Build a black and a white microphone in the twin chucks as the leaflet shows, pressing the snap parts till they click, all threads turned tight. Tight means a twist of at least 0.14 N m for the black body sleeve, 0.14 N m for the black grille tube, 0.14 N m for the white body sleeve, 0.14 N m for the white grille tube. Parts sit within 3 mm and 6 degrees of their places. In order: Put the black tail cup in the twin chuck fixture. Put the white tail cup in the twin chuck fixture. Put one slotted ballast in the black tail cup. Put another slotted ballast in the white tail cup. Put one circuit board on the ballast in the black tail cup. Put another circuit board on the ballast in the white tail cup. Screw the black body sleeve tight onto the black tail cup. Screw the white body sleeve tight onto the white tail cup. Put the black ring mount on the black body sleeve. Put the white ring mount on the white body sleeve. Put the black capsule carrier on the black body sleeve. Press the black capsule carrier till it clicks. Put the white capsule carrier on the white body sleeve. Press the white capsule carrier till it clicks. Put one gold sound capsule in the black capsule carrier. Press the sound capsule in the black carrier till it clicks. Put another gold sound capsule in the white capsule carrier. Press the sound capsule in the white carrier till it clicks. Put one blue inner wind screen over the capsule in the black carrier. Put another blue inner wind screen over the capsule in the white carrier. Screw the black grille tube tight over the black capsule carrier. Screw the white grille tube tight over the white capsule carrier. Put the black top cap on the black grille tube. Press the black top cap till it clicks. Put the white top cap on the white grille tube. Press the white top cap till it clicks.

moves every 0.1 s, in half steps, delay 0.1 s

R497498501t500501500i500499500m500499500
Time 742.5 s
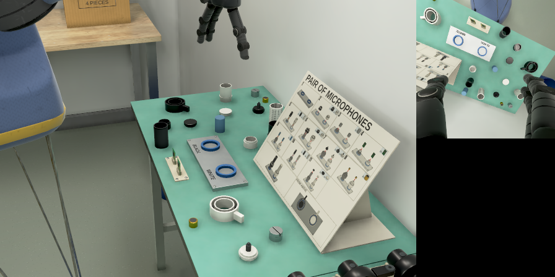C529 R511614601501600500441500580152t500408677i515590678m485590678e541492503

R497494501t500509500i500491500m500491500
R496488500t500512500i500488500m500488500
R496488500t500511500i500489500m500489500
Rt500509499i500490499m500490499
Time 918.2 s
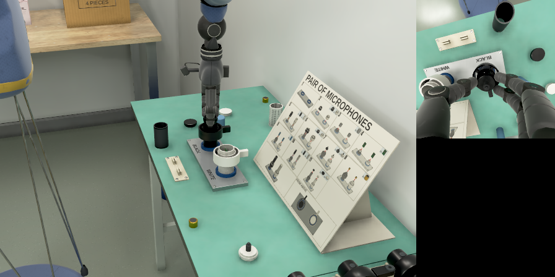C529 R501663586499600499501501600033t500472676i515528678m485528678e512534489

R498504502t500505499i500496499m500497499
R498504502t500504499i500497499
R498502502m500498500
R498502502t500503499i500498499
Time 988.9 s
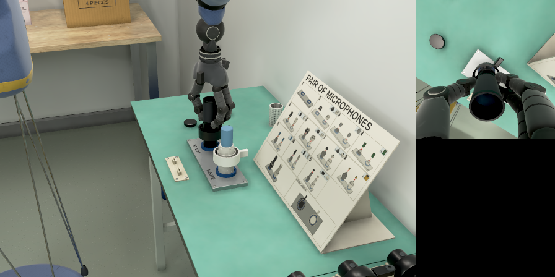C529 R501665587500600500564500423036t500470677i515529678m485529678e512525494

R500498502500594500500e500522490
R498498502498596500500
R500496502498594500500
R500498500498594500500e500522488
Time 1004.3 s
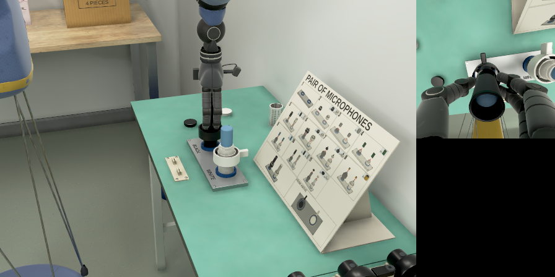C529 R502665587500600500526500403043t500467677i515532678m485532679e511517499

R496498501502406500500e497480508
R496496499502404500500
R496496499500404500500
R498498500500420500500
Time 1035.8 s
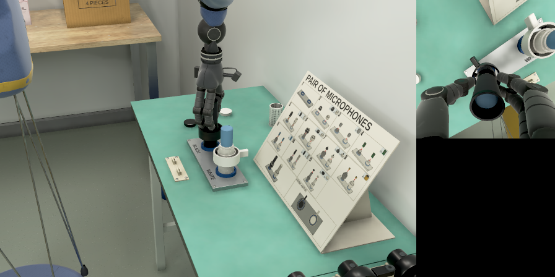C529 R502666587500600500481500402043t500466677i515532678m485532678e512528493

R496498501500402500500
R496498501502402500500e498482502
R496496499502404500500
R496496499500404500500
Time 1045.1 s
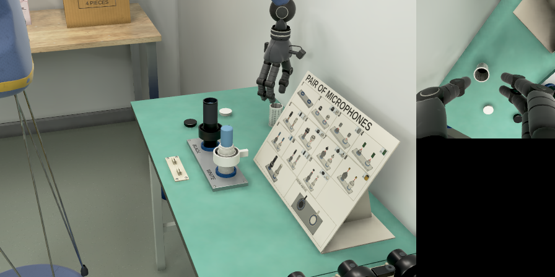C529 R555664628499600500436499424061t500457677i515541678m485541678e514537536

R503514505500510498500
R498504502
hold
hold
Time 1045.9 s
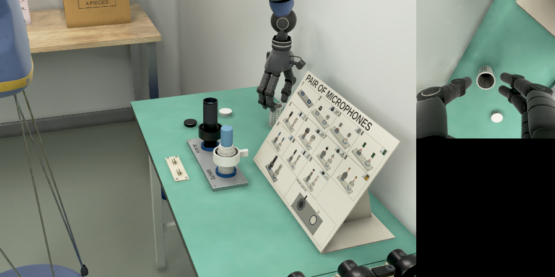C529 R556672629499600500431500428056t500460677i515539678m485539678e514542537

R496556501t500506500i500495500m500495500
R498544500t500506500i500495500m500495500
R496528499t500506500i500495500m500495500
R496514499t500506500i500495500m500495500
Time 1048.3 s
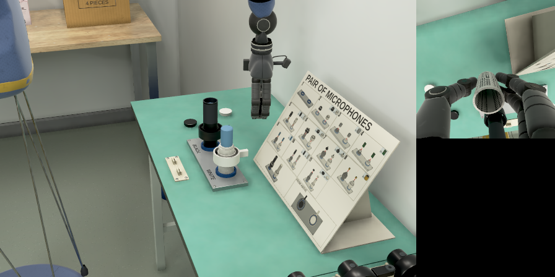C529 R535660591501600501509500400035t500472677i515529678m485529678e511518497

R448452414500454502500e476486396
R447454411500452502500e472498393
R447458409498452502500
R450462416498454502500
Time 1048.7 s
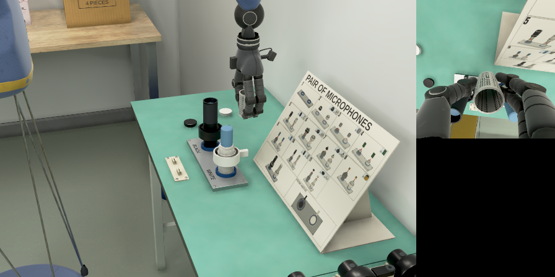C529 R524650572501600501543500410035t500472677i515529678m485529678e504513474

R451468422498454502500
R457480431498452502500e470516419
R465490445498452502500e476530431
R477504459498454502500e484524454
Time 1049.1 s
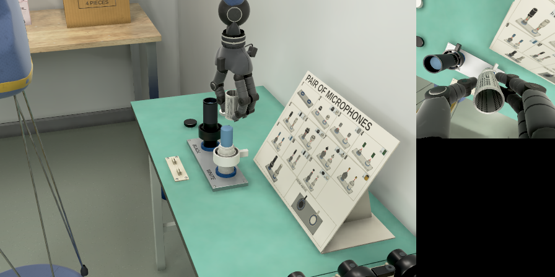C529 R514645556501600501572500431035t500472677i515529678m485529678e497514457

R485508479500458502500e491508480
R492506490498474502500e497506491
Re500506498
hold
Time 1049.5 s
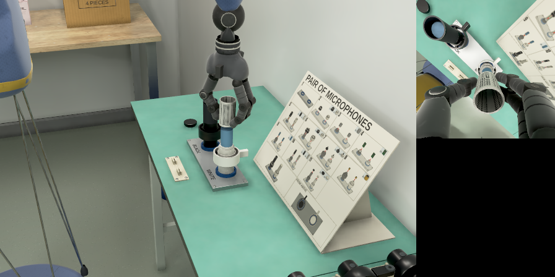C529 R512646551500600500587500451035t500472677i515529678m485529678e496516454

R498496502500500500500
hold
R498498502
R498506502498500498500
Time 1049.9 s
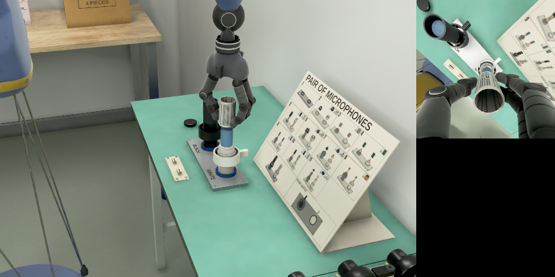C529 R512646551500600500587500451035t500472677i515529678m485529678e496516454

R495514503497500495500
R495518503
R496518501
R498526500
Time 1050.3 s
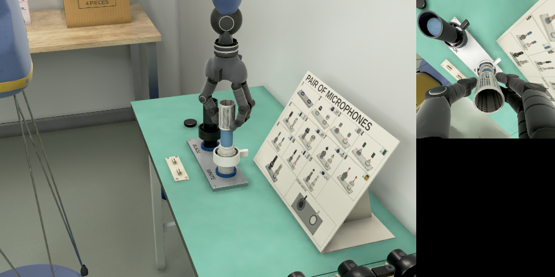C529 R511650551501600498587498451035t500472677i515529678m485529678e498518456

R498534500e506516509
R496536501e507518507
R496532501
R498522502
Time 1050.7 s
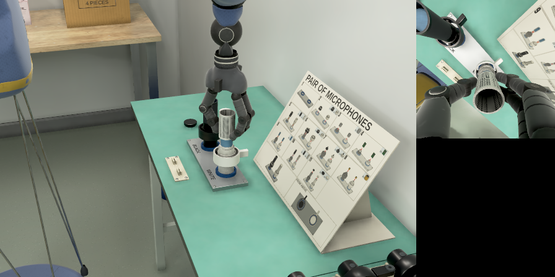C529 R511658551501600498587498451035t500472677i515529678m485529678e499521458

R498512502
hold
hold
hold
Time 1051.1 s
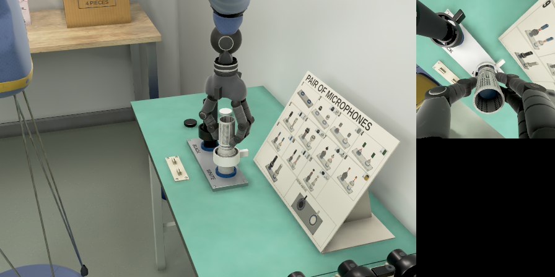C529 R512661551501600498587498451035t500472677i515529678m485529678e500522459

hold
R496500499
R496502499t500503499m500497499e498522489
R498502500498500500500i500497499e500530490
R498504500t500502499e499528492
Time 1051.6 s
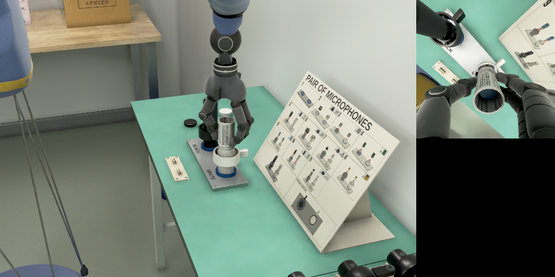C529 R511661551501600498587498451035t500472677i515529678m485529678e500525458

hold
R496502501i500498500m500498500
Rt500503500
hold
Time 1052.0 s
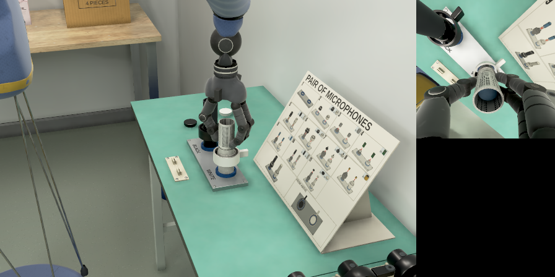C529 R511662551502600498587498451035t500472676i515529678m485529678e500527457

Rt500502500
hold
Ri500498500m500498500
Rt500501500i500499500m500499500
Rt500499500i500501500m500501500
Rt500498500i500502500m500502500
Rt500496500i500504500m500504500
hold
Rt500497500m500501500
Rt500498500i500499500
hold
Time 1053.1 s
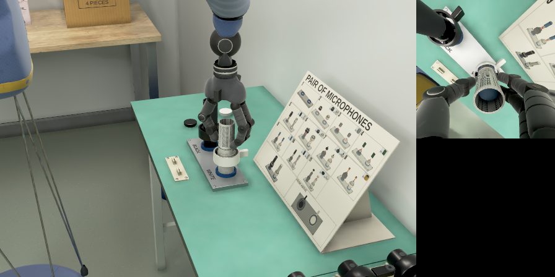C529 R511662551501600498587498451044t500467677i515534679m485533678e500527457

R500500500502504500500
R500504500502506500500
R500504500502506500500
R500504500504506503500
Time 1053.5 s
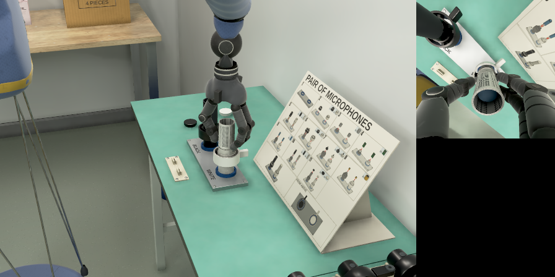C529 R512663551501600499585499448043t500467677i515533678m485532678e499528456

hold
R498498502500502500500
hold
hold
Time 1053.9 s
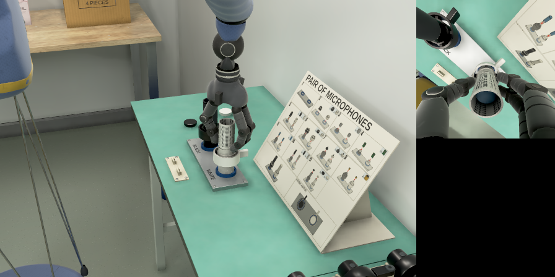C529 R512664551500600500584500446043t500467677i515533678m485532678e499529456

Rt500505500i500495500m500495500
R495498503t500506500i500494500m500494500
Rt500506500i500494500
R497496504500504500500t500501500i500499500m500499500
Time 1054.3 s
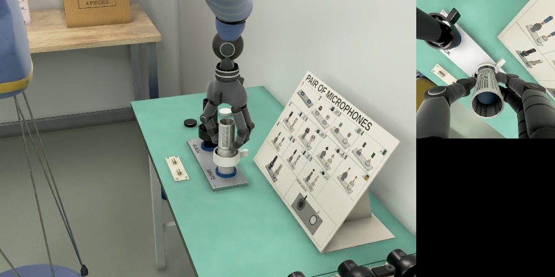C529 R512664551500600500584500446036t500471677i515529679m485529679e499529456

R497496504500530500500t500502499i500498499m500498499
R500498502500558500500
R500498502500580500500e497512491
R498498502500590500500
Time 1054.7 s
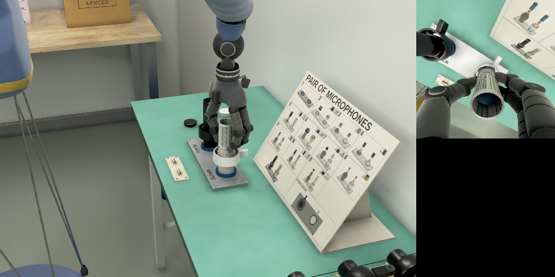C529 R512664551500600500557500418035t500471677i515528678m485529678e499531455

R498498502498594500500
R498498502498596500500e499514494
R498498502500594500500
R498498502500594500500
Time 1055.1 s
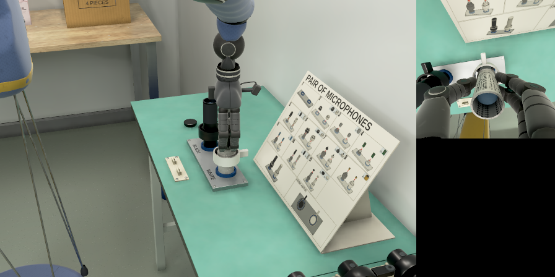C529 R512664552500600500490500401035t500471677i515529678m485529678e499533454

R498498500498596500500e497516491
R498498500498594500500
R498498500500594500500e497510495
R498498500500596500500
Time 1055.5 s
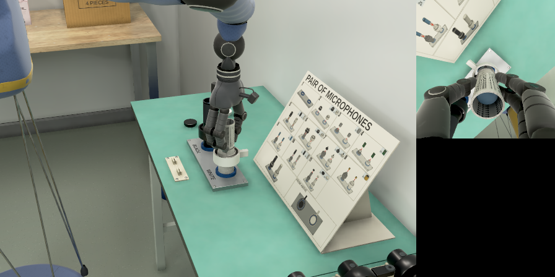C529 R513664551500600500427500432035t500471677i515529678m485529678e498536453

R498496500500596500500
R498498500498594500500
R498498500498594500500e499510496
R498498500500594500500
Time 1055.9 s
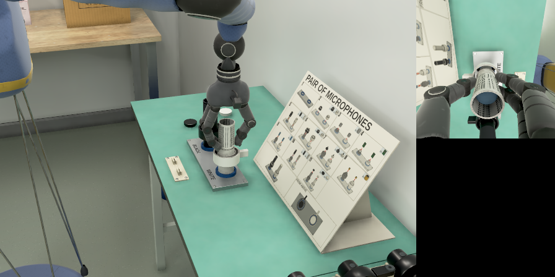C529 R513664551500600500400500497036t500471677i515529678m485529678e498539452

R498498500500594500500
R496498499500596500500
R496496499500596500500
R496498499500594502500
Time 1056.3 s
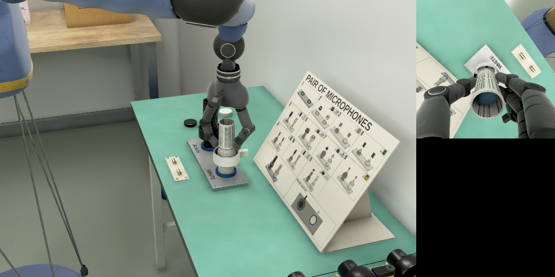C529 R513664551500600500423500564036t500471677i515529678m485529678e497542450

R496498501498594502500
R496498501498596500500e502496500
R496496501500596500500
R496496501500594500500
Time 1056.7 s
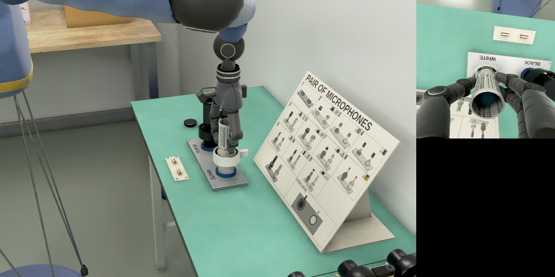C529 R512664551500600500485500599036t500470677i515528678m485528678e497543450

R494498501500594500500
R496498501500596500500e498508498
R496498501500594500500
R495496503498592500500
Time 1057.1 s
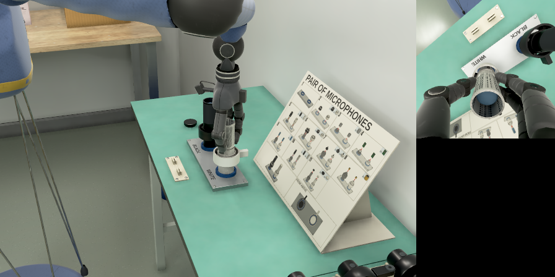C529 R512665550500600500553500585036t500470677i515528678m485528678e496545449

R495498503500580500500e503484505
R495498503500562500500
R496496501500544500500e502492500
R496498501500528500500
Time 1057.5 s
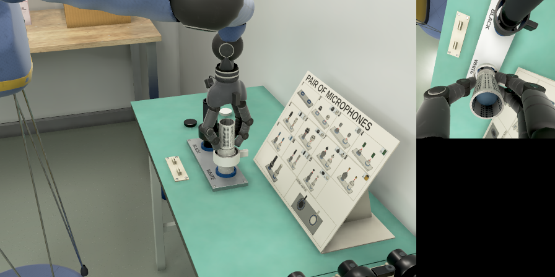C529 R511665551500600500587500549035t500471677i515528678m485529678e497543450

R498496502500514500500
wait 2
Rm500498500
Rt500501500i500499500m500499500
Rt500499500i500501500m500501500
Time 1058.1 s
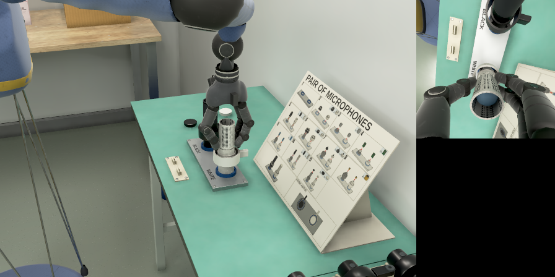C529 R512664551500600500590500544038t500469677i515529678m485530678e497543451

Rt500498500i500502500m500502500
Rt500496500i500504500m500503500
Rt500497500m500503500
Rm500501500
hold
R498498500500494500500
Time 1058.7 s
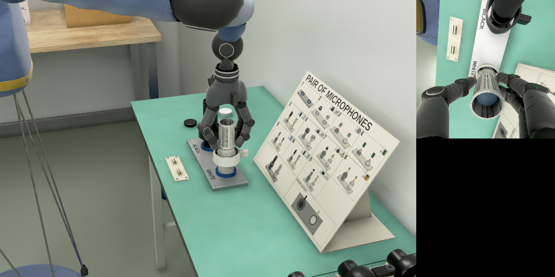C529 R512664551500600500590500544043t500467677i515532678m485532678e497543451

R498498500500460500500
R498498500500426500500e500492500
R498498500500410500500
R500496502500408500500
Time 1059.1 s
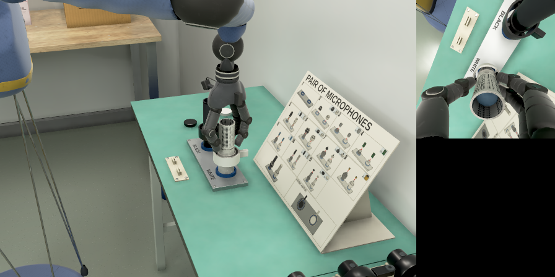C529 R512665551500600500561500580043t500467677i515532678m485532678e497541451

R500496502500408500500e500494498
R500498502500408498500
R500498502500406498500e500492500
R498496502500408500500
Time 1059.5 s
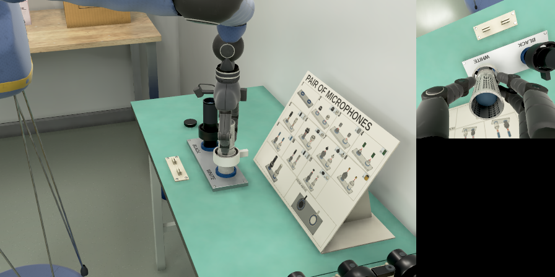C529 R512665551500600500494500600043t500467677i515532678m485532678e498540451

R498496500500408500500e500486500
R500498502500406500500
R499498504500406500500
R498498502500404500500e500494500
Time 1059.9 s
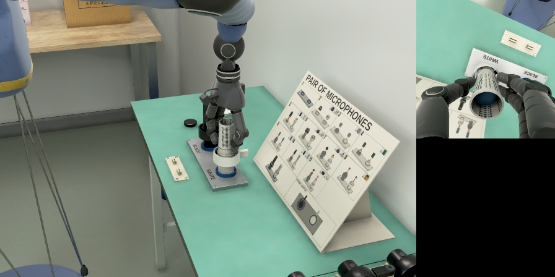C529 R512665551500600500430500572043t500467677i515532678m485532678e498537453

R500496502502404500500
R500496502502404500500e500490502
R498496502500404498500
R497496504500404498500e502486502
